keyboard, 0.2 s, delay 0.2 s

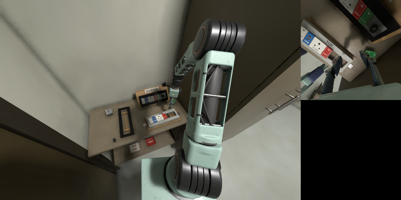R 166 635 522, -1 100 -1, 23 1 97, 69. Base. Camera 725, 0 75 66, 100 0 0

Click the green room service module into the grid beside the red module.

> d16 f5 w27 e9
